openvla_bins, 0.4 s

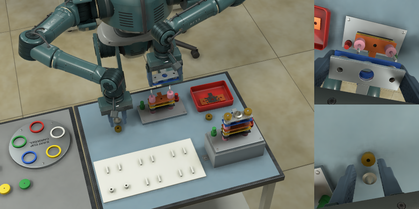R -139 60 1855, 4 68 74, -96 23 -16, 35. L 27 -88 1834, 4 67 74, -96 23 -16, 93. Base. Camera 1454, -3 -67 -74

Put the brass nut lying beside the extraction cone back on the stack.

127 130 129 129 128 128 81 121 142 135 128 128 128 193 128 128 128
